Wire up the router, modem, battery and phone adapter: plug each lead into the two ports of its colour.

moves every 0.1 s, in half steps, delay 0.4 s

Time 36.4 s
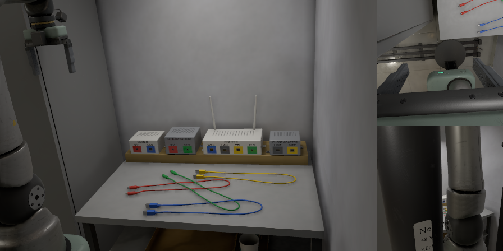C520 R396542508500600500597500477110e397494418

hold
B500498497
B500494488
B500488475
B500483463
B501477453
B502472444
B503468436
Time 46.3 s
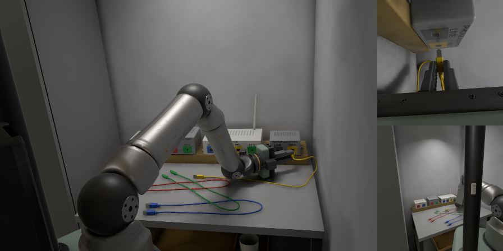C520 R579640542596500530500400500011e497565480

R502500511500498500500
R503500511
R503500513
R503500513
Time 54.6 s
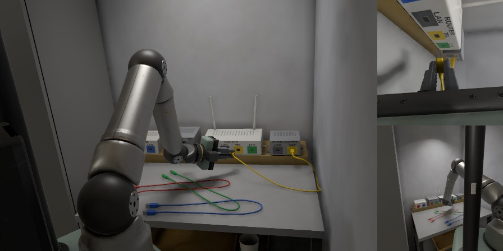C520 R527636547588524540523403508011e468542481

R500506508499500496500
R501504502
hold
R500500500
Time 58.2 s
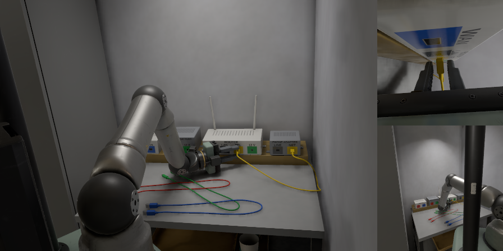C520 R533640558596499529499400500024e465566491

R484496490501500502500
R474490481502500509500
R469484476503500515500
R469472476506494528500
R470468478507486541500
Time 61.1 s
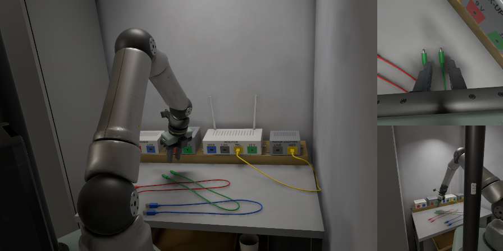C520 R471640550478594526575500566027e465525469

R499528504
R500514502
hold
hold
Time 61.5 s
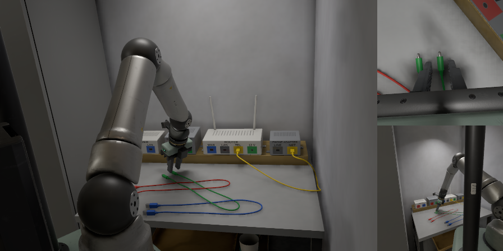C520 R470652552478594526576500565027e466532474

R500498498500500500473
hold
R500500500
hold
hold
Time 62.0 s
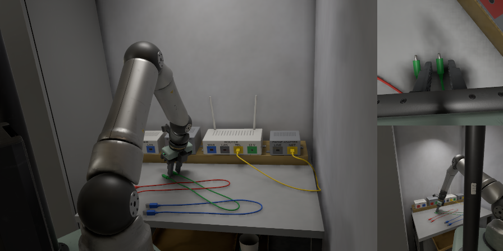C520 R470654552478594527576500565027e467534476

hold
hold
hold
R504488501
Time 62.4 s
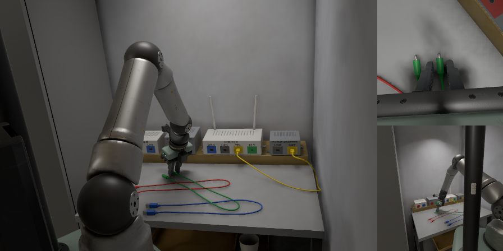C520 R470654552478594527576500565011e467534476

R510474500500504500500
R532462495500512500500
R557458493500522500500
R591464491500534500500
R614472487500542500500e518488486
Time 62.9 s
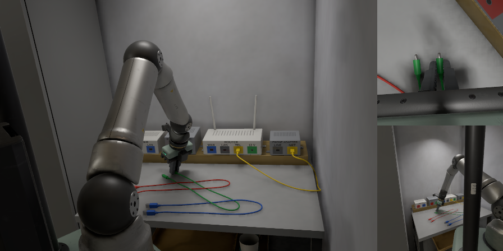C520 R470652552478594527576500565011e467534475

R623478485500544500500
R625480485500546500500
R627482486500548500500
R627484486500548500500
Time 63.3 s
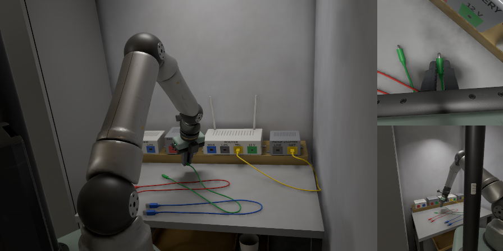C520 R486644551484594531588499548011e469529471

R625486485500548500500
R623488487500546500500
R604498494500538500500
R579506505500528498500e515536522
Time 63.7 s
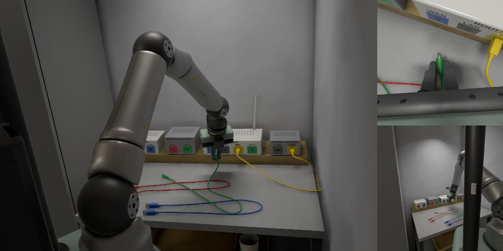C520 R514640547495594534599500514011e475528469

R547512511500516498500
R517512514
R506506508
R501502502
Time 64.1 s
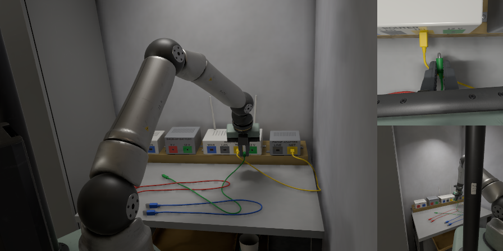C520 R539638545506594534598500482011e481533471

hold
hold
R500500502
R501498506
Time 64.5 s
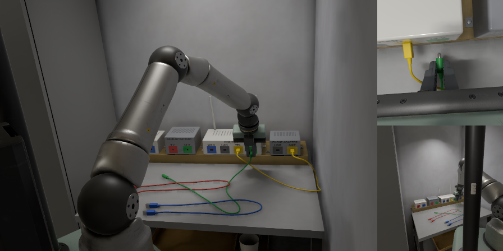C520 R543640548508594534597500477011e483538474

R502500511498500500500
R503500511
R503500511
R502498511
R502500511
R501500513
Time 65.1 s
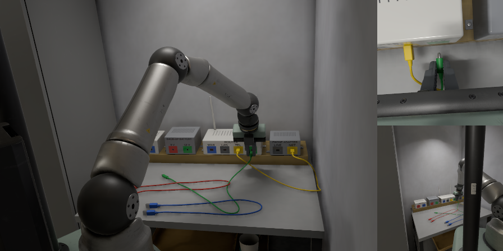C520 R543640549508594534597500477011e483539475

R503500511
R502502511
R502500511502500500500
R503500513
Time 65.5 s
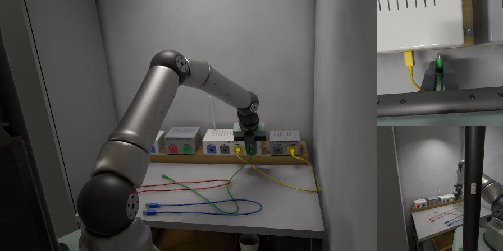C520 R544640551508594533597499477011e483541476

R503500515
R502500517
R504500519504500499500
R505500522
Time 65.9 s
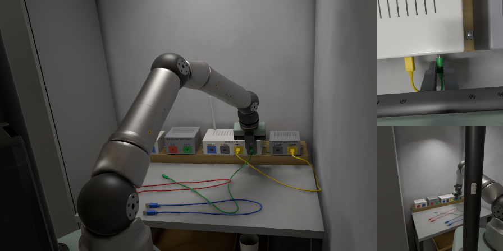C520 R544640553508594533597500477011e483543477

R504500519
R504500519
hold
hold
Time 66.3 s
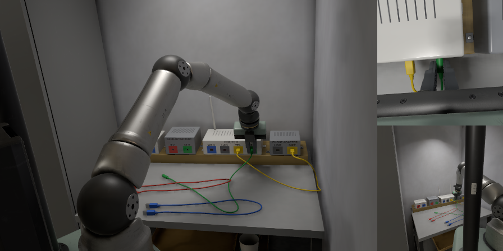C520 R545640555508594533597500477011e484545477

R502500511
R499500504502500499514
R500500502
hold
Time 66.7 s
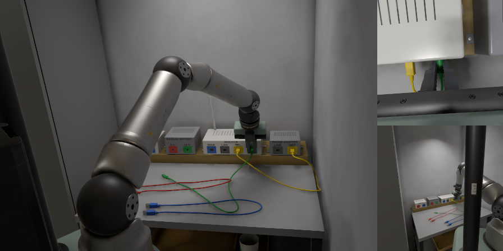C520 R545640555507594533597500478011e484545478

hold
hold
hold
R498488493
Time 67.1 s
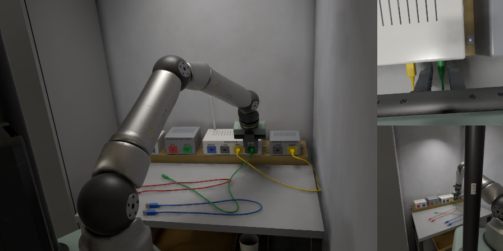C520 R545640555508594533597500478025e484545478

R491476487500498500500
R475468475500488500500
R456468462502476500500
R432478449503462503500e493432453
R412492439505450505500e499436446
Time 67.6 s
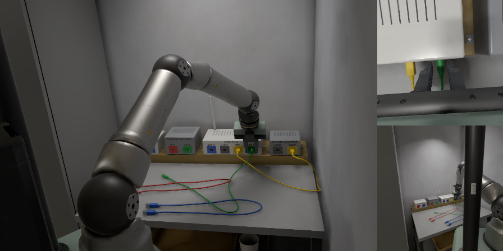C520 R545639555508594534597500478025e484543477

R399504434505440505500
R389510430505434505500
R386512429505434505500
R384512427505434505500
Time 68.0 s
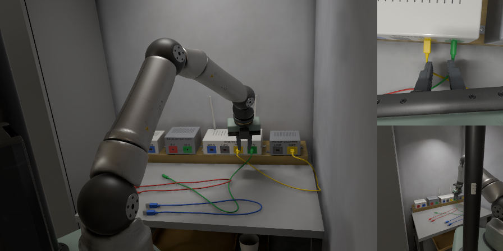C520 R535633547501593536600501495025e482531469

R385510425505432505500e500472465
R386512425505432505503e496478474
R386512425505432505500e497482479
R387512423507432506500e494486482
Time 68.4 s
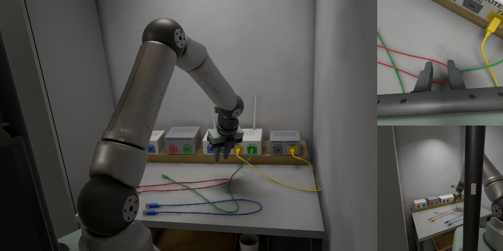C520 R511635531480591535591503542025e484520457

R389512424505434505500
R395512425505438505500
R420508441503450505500
R447504463501466504500
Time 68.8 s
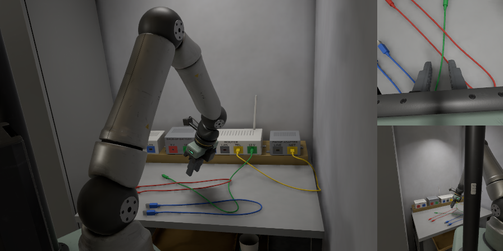C520 R486637515462589524558503582028e483514450

R473502483501484502500
R493502494500496500500
hold
hold
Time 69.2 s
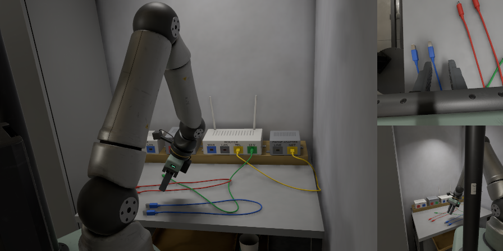C520 R464639499452587508516500599028e481512447

R494518501
R485536501
R481550502500502502500
R481556502e518534537
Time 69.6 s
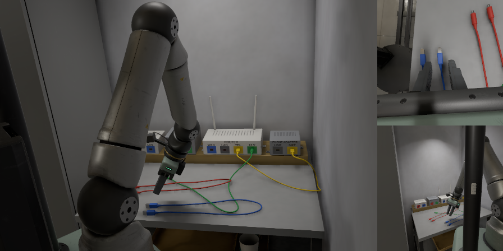C520 R460640497451587504508500600028e480512447

R489546502500502500500
R494528501
R500512498
hold
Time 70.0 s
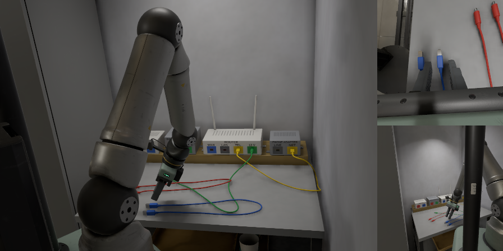C520 R458647497450586504509500600028e483516452

R500500500
R500500500500500500472
hold
hold
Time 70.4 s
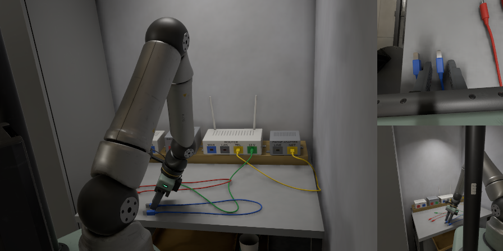C520 R456654497450586505510500600028e486521457

hold
hold
hold
R500488502
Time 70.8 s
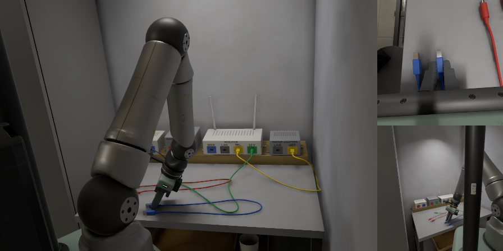C520 R456654497450586505510500600011e486521457

R502476507501504496500
R514466518507512487500
R527464533513522479500
R541472553518534467500
R553482569524542459500
R561484572528546453500
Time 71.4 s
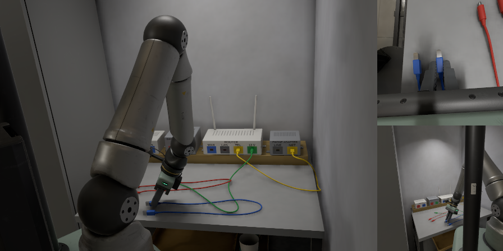C520 R456651498451587506511500599011e484518455

R563484573530548452500
R563486573530548452500e465506526
R563486571531548450500e467520541
R562484567533548450500e466534556
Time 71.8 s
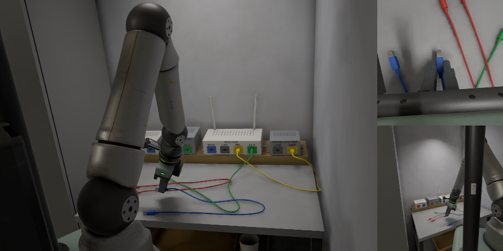C520 R465645509476593527532481593011e476511449

R561484564535548451500e463546567
R561482564534546453500
R557484561532546452500
R556486559535546451500
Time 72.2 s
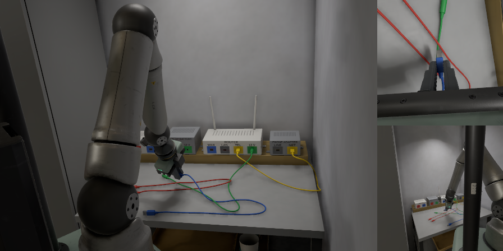C520 R479641525524584548549447569011e468512454

R552490556533542450500
R545496552527534455500
R536502548524528461500
R528512546517520465500
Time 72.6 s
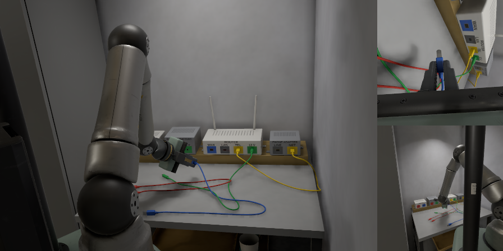C520 R492637539567555550543417534011e460525469

R521518540509514469500
R514518528505506479500
R505514520501500488500
R502506509499500494500
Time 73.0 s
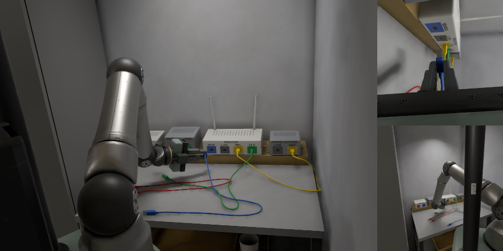C520 R502636551592518536517402505011e452547485

hold
R500502500
hold
hold
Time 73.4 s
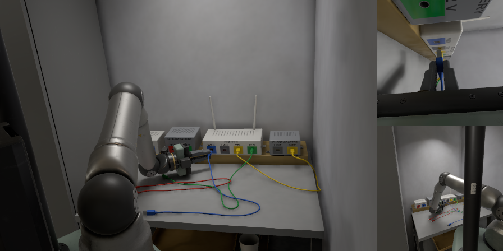C520 R505639557595500530501400500011e449563491

R503498505500502500500
R504498507
R504500509500502502500
R503502511
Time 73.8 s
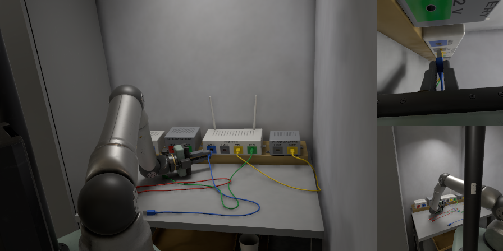C520 R505640558595500530500400500011e449564491

R503500511
R503500511
R502500511
R503500515500498500500
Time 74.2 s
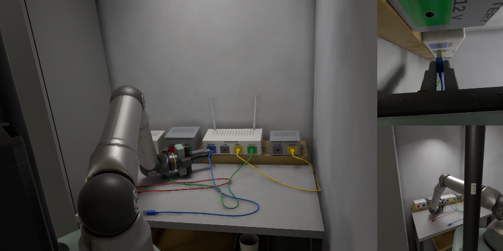C520 R506639559596500529500400500011e450565491

R505500520
R506500524500494500500
R507500529500492500500
R501504502500500500500
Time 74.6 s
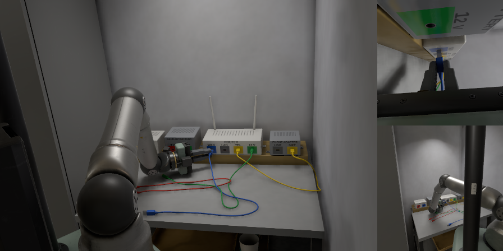C520 R507640561596500527500400500011e450566492

hold
hold
hold
hold
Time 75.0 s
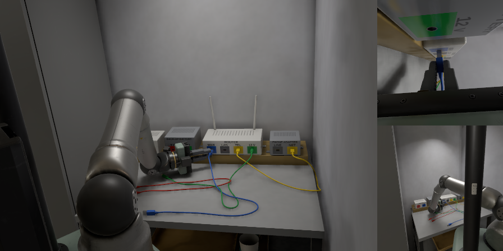C520 R506640561597500525500400500011e450568492

hold
R501498494
R497498485
R493500469
